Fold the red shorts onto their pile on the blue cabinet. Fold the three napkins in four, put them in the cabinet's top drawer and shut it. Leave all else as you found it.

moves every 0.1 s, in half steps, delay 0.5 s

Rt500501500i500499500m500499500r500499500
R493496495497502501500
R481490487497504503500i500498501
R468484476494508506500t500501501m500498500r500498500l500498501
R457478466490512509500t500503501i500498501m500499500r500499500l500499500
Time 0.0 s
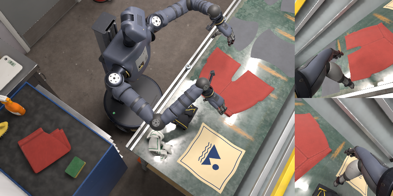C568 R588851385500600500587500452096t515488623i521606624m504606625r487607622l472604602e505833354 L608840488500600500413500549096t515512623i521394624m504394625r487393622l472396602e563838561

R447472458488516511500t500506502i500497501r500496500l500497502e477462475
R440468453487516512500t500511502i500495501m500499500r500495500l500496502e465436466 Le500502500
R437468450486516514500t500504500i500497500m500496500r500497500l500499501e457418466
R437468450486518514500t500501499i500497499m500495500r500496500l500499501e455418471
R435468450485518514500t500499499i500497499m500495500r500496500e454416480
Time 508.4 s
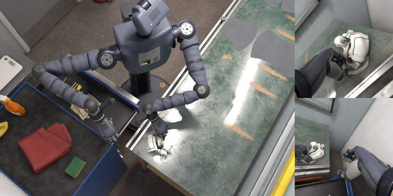C568 R450834340522597501543491410041t515519624i521575626m504575625r487575622l472577610e360784404 L508891355500600499433501574013t516464621i521438624m504434624r488436622l473433609e566822395

Lt499506502i500499501m500500501r500504500l500503500
Lt500505502i500497502r500502500
Lt500506502i500495502m500498501r500498500l499498500
L499506502t499508502i500494502m500498501r500495500l500495500
Lt499508502i500493502
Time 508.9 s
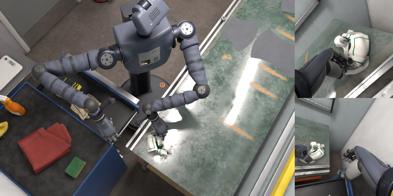C568 R450834340522597501543491410041t515519624i521575626m504575625r487575622l472577610e360784404 L508891355501600499433501574003t516458620i521442623m504438624r488439622l473437609e566822395

L502506501t500501501i500497501r500503500l500502500
Lt501490497i500503499m500502499
Lt502480493i500509497m500505498r500504500
L502506501t502479492i500510497m500506498
Ll500501500
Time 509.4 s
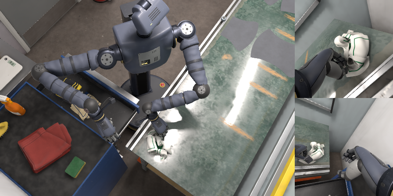C568 R450834340522597501543491410041t515519624i521575626m504575625r487575622l472577610e360784404 L508891355501600499433501574009t515464623i521442624m504438624r488440622l472438609e566822395

Lr500501500l500501500
L500506500t502486494i499508498m500504499l500502500
Lt502485494r500502500
Li499509497m500504499l500502500
L501506503t502484493i500510497m500504499r500502500l500502500
Lm500505499
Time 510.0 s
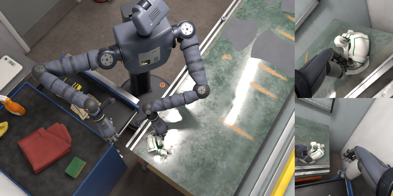C568 R450834340522597501543491410041t515519624i521575626m504575625r487575622l472577610e360784404 L508891355501600499433501574000t516457621i521443623m504441624r488442622l472440609e566822395

L502506501
Lt502483492r500501500l500501500
Li499511496r500501500l500501500
Lt502482492m500504498
Lr500501500l500501500
hold
Lm501504498
hold
L500504500
L500500500
L502494501
L502486501
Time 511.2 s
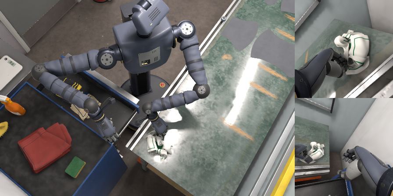C568 R450834340522597501543491410041t515519624i521575626m504575625r487575622l472577610e360784404 L508891355501600499433501574000t516457622i522444624m504444624r488446622l473444609e566822395

L500480500500498500500
L500478500r500501500
L500476500499500497500
L503476499
L502476501499500497500
L504476499m500504499
L504478499498500499500
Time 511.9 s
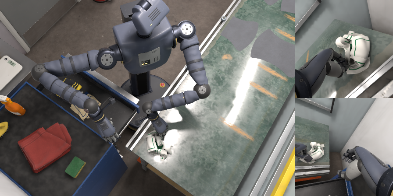C568 R450834340522597501543491410041t515519624i521575626m504575625r487575622l472577610e360784404 L508889355501600499433501574000t516456622i522443624m504444624r488446622l473444609e566821394

L504480499496500499500e503486497
L504484499i498513495l500501500e501484496
L502488501t501482492
L502492501
hold
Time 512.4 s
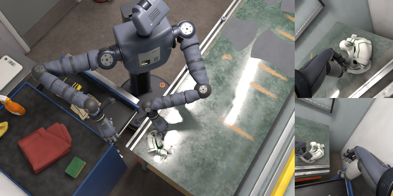C568 R450834340522597501543491410041t515519624i521575626m504575625r487575622l472577610e360784404 L509882355503600498433503574000t516456622i522443625m504444624r488447622l473444609e567818394

hold
Li500514495
Lm500504498
L500496500
L503486497499502497500r500501500
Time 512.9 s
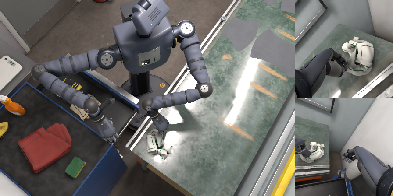C568 R450834340522597501543491410041t515519624i521575626m504575625r487575622l472577610e360784404 L510878355503600497433505574000t515456622i520442625m504445624r488447622l473445609e568815393

L508474494
L511462493498504499500
L514454490498504499500
L517448489497504497500
L517446489497504497500e516462497
L516446491497504497500e520458498
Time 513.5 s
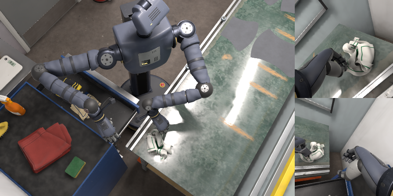C568 R450834340522597501543491410041t515519624i521575626m504575625r487575622l472577610e360784404 L510877354504600496433505574000t516456622i521443625m504445624r488447622l473445609e568814393

L516444491499506497500
L518444491499506497500
L520446492498506499500
L521446495498506499500
L523446495498506499500
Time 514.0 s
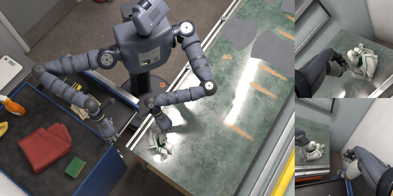C568 R450834340522597501543491410041t515519624i521575626m504575625r487575622l472577610e360784404 L514864352505600494436508576000t516456622i521443625m504445624r488448622l473445609e572807393

L524446498498508499500e528460512
L525446500498508499500
L527446503498508499500e532450518
Re501504498 L528448506501508498500e529440521
L530446506501508498500e530450523
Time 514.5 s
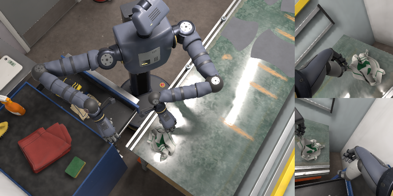C568 R450834340522597501543491410041t515519624i521575626m504575625r487575622l472577610e360784404 L519849349506599492440510580000t516456622i521443625m504445624r488448622l473445609e578798394

L530448506498508499500e531468526
L530446506498506499500
L532452507500506500500
L532452507500508500500
L532452505500510500500
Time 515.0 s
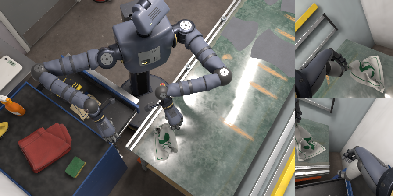C568 R450834340522597501543491410041t515519624i521575626m504575625r487575622l472577610e360783404 L526835349507599490447512584000t516455622i521443625m504445624r488448622l473445609e586785398

L534452506500510500500
L535454508502510501500
L537456509504510501500
L539456510502510501500e532482541
L539456510502510501500e531482543
